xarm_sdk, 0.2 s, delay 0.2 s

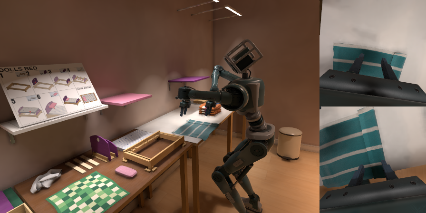R 319 -13 890, 26 0 -96, -1 -100 0, 50. L 495 111 900, 26 0 -97, 0 -100 0, 50. Base. Camera -277 1404 1362, 60 -76 -25, -79 -61 -7
right.set_servo_cartesian([318.7, -12.7, 889.9, 179.9, -15.2, -0.5])
right.set_gripper_position(386)
left.set_servo_cartesian([495.4, 111.1, 899.8, -179.9, -15.0, 0.2])
left.set_gripper_position(386)
base.move(0.0, 0.0, 0.0)

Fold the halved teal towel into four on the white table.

right.set_servo_cartesian([281.6, 44.8, 853.0, 180.0, -2.1, -0.1])
left.set_servo_cartesian([500.5, 73.7, 855.9, -180.0, -2.1, 0.2])
base.move(-0.2, 0.0, 0.0)
